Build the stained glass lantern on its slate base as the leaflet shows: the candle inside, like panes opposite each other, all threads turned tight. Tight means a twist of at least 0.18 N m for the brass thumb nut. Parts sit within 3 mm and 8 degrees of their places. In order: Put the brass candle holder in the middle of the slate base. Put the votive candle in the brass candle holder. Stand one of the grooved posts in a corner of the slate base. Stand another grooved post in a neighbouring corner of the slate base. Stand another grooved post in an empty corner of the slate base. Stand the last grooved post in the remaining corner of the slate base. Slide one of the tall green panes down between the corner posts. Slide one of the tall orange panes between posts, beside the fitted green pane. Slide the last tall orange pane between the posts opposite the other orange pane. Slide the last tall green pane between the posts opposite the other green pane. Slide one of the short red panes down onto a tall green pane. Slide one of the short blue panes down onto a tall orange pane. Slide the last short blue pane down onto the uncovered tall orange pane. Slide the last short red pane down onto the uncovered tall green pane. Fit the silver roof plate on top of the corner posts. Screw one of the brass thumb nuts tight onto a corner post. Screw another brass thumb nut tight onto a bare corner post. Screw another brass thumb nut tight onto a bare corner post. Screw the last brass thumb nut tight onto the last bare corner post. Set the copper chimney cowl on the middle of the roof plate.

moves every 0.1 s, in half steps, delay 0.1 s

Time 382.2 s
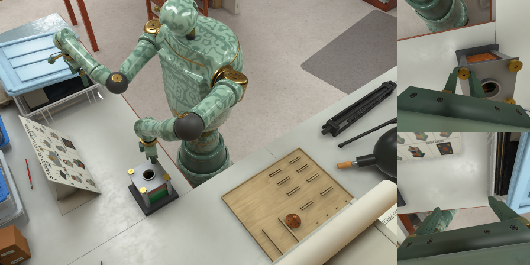C550 R351758549500600500434500575110e406732511 L440798461499600501512501401026e484700423

hold
hold
L502500499500466500512
L502500499499432498500
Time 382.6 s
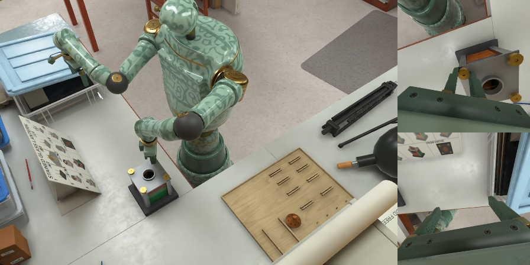C550 R351758549500600500434500575110e406732511 L440798461499600501510501400026e485700423

L502500499499408498500
L500498500500396500500e507512493
L499498503500390500500
L499500503500390500500
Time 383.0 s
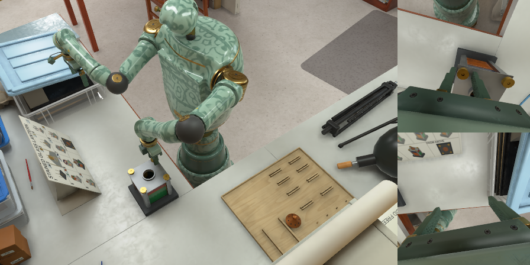C550 R351758549500600500434500575110e406732511 L440798460500600500572500430038e486703421

L500500500500390500500
L502500499500390500500
L501498502500390500500
L501500502500390500500
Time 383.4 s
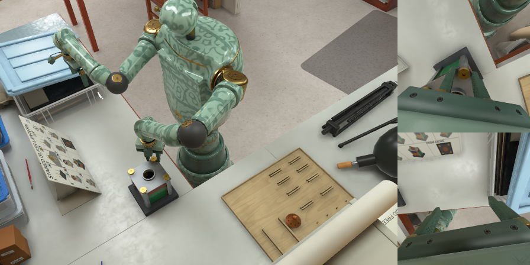C550 R351758549500600500434500575110e406732511 L440798460500600500600500506038e488708419

L500500500500388500500
L500500500500390500500
L501498502500390500500
L501500502500390500500
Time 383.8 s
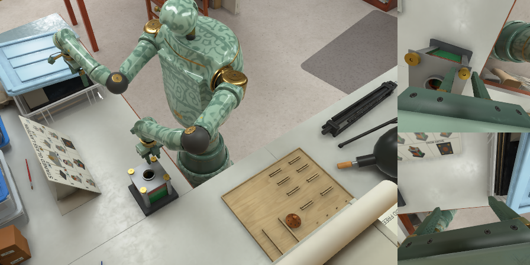C550 R351758549500600500434500575110e406732511 L440798460500600501563499577038e490713417

L501500502500390500500e508518494
L500500500500390500500
L500498500500388500500
L501498502499390498500
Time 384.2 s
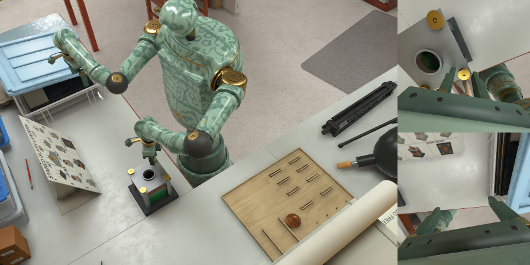C550 R351758549500600500434500575110e406732511 L440798460499600501486499599038e492718416

L501500502499390498500
L500500500500390500500
L500500500500390500500
L501500502500390500500
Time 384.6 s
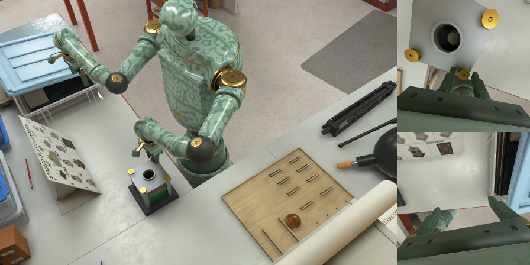C550 R351758549500600500434500575110e406732511 L440798460499600501418499557038e495725416

L501500502500388500500
L501500502500390500500
L500500500499392498500
L500500500501390497500
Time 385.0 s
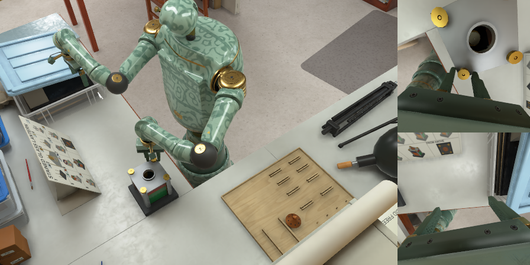C550 R351758549500600500434500575110e406732511 L440798460499600501403499477038e496732416

L500498500500390500500
L501498502500396500500e508524504
L501500502500426500500
L501500502500460500500
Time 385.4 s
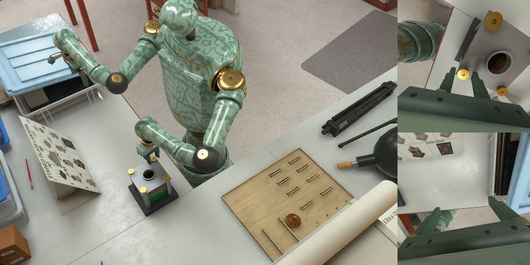C550 R351757549500600500434500575110e406732511 L440798460499600501447500415038e498737417

L500500500500484500500
hold
L501500502500500500500
hold
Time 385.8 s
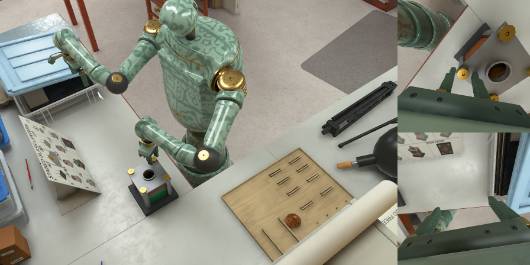C550 R351758549500600500434500575110e406732511 L440798460499600501457500410038e498738417

L501498502500506500462
L500498500500532500500
L500500500500564500500
L500500500500588500500
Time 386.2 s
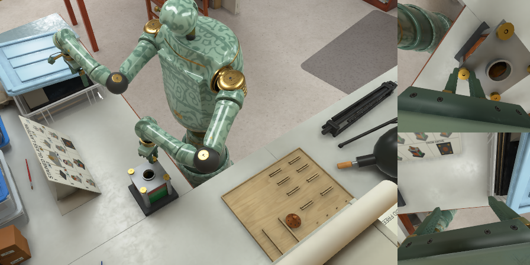C550 R351758549500600500434500575110e406732511 L440798460500600501443500418024e498736417

L500500500500604500500
L500500500498610501500
L500500500499610503500
L500500500499610503500
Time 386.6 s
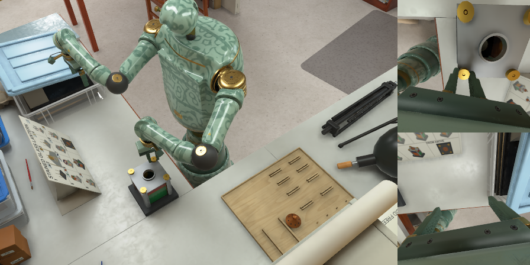C550 R351758549500600500434500575110e406732511 L440798460500600501402500481024e496730416

L500500500499612503500
L500500500498610501500
L500500500500610500500
L500500500501610502500e489464502
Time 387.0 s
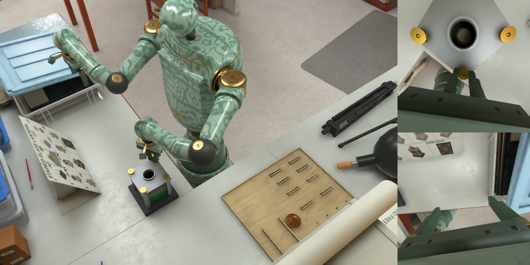C550 R351758549500600500434500575110e406732511 L440798460500600501419499559024e494723416

L500500500501610502500
L500500500499612503500
L500500500499612503500
L500500500500610500500
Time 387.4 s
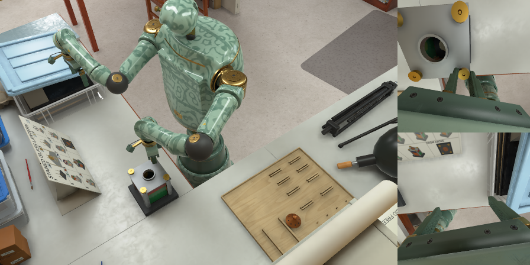C550 R351758549500600500434500575110e406732511 L440798460500600501489499599024e492716417

L500500500500610500500
L500500500500610500500
L500500500500610500500
L500500500501610502500
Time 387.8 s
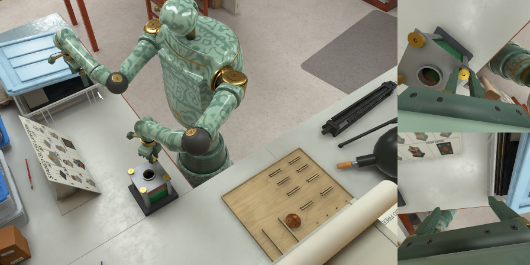C550 R351758549500600500434500575110e406732511 L440798460500600501566500575024e489711418

L500500500501610502500
L500500500499610503500
L500500500498610501500
L500500500498610501500
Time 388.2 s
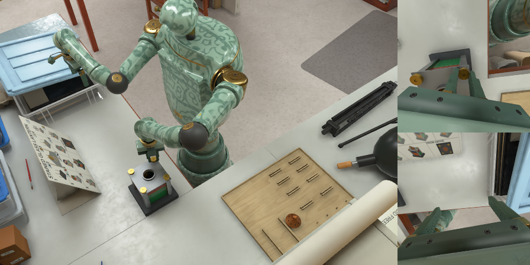C550 R351758549500600500434500575110e406732511 L440798460500600501600500502024e487706420

L500500500500610500500
L500500500500610500500
L502500499501610502500
L502500499501610502500
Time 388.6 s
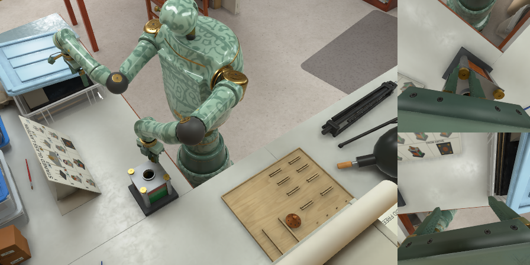C550 R351758549500600500434500575110e406732511 L440798460500600501569500428024e485702422

L502500499500604500500
L502500499498574501500
L502498499498542501500
L502498499500518500500
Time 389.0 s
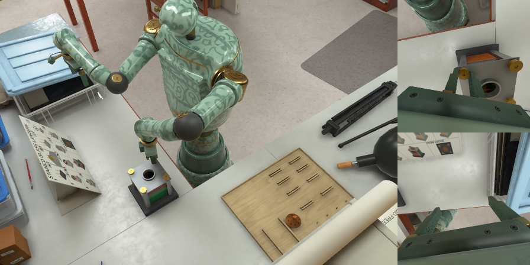C550 R351758549500600500434500575110e406732511 L440798461500600501512501401024e484699423

hold
hold
L502498499500466500514
L502498499500432500500
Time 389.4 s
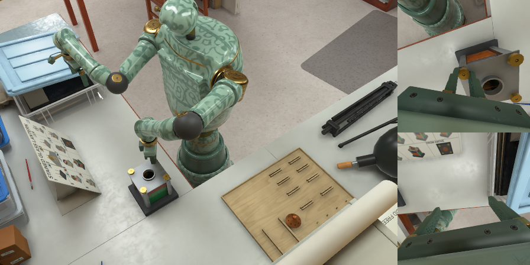C550 R351758549500600500434500575110e406732511 L440798461500600501510501400027e484700423

L500500500500408500500
L500500500500396500500e506512494
L501500502500390500500
L501498502500390500500
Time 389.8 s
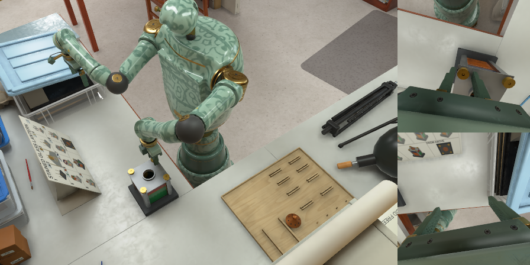C550 R351758549500600500434500575110e406732511 L440798460500600500572501430038e486703421

L501498502500390500500
L500500500500390500500
L500500500500390500500
L500500500500388500500
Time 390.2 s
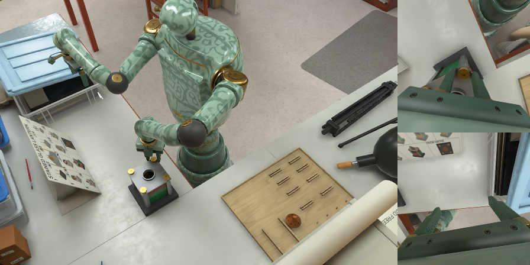C550 R351758549500600500434500575110e406732511 L440798460500600500600500506038e488707419

L501500502500390500500
L501500502500390500500
L500498500500390500500
L500500500500390500500
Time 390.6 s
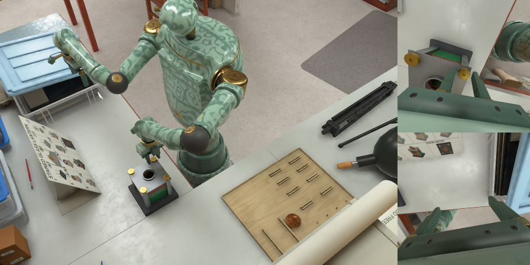C550 R351758549500600500434500575110e406732511 L440798460500600501563500578038e490713418

L501500502500390500500e508520494
L501500502500390500500
L501500502500390500500
L501498502500390500500
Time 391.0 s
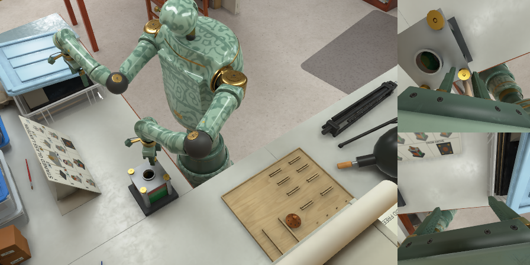C550 R351758549500600500434500575110e406732511 L440798460499600501486499599038e492718416

L500498500500390500500
L500500500500390500500
L501500502499390498500
L501500502501392497500
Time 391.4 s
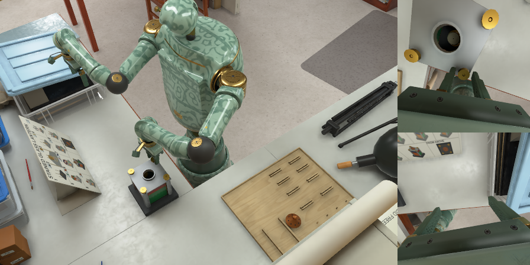C550 R351758549500600500434500575110e406732511 L440798460499600501418499557038e494725416

L500500500500404500500
L500500500500422500500
L501500502500454500500
hold
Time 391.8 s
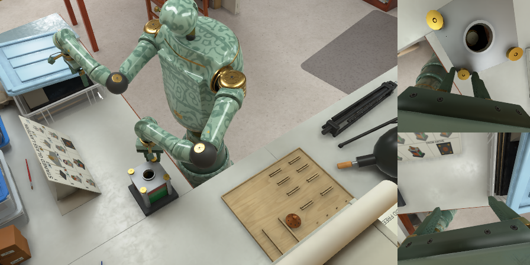C550 R351758549500600500434500575110e406732511 L440798460500600501400500495038e496730416

hold
hold
L500498500500532500462
L500498500500566500500e493474500
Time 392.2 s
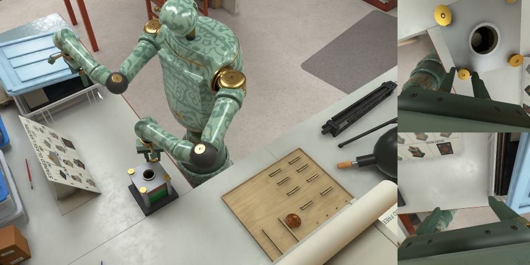C550 R351758549500600500434500575110e406732511 L440798460500600501400500495036e496729416

L500498500498590501500
L500498500498604501500
L500498500500610500500
L500498500500612500500
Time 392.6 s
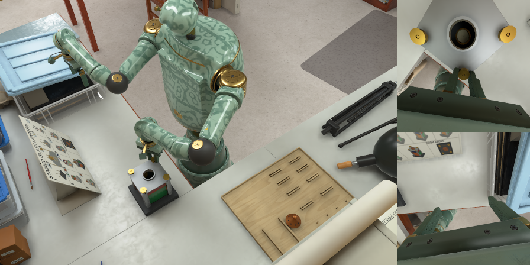C550 R351758549500600500434500575110e406732511 L440798460500600500420499560024e493722416

L500498500501610502500
L500498500501610502500
L500498500501610502500
L500498500501610502500
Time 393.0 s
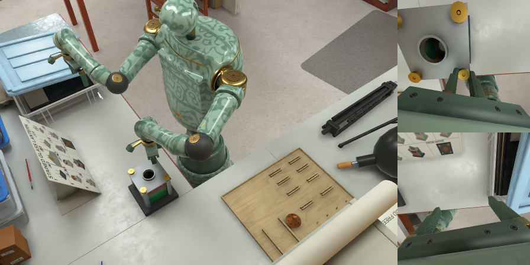C550 R351758549500600500434500575110e406732511 L440798460500600501491499600024e491717417

L502498499500610500500
L502498499500606500500e487468509
L502498499500586500500
L502498499500564500500
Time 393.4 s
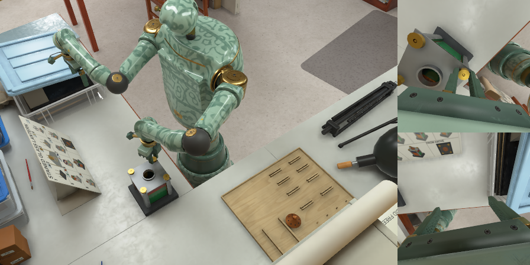C550 R351758549500600500434500575110e406732512 L440798461500600501564499577024e489711418

L502498499500552500500
L502498499501550502500
L502498499499538503500
L500500500500494500500
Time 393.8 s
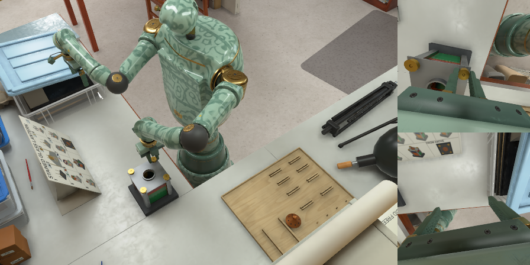C550 R351758549500600500434500575110e406732512 L440798461500600501588500547024e489709419

hold
hold
hold
hold
L502500499500518500500
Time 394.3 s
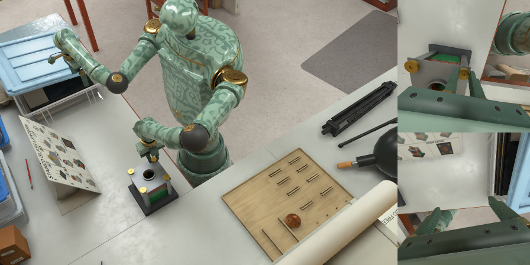C550 R351758549500600500434500575110e406732512 L440798461500600501586500551024e489709419

L502500499500534500500
L500500500500526500500
L500500500500512500500
hold
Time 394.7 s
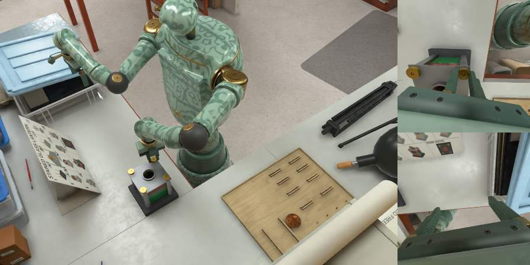C550 R351758549500600500434500575110e406732512 L440798461500600501592500538024e488709419

hold
L500500500500502500516
hold
hold
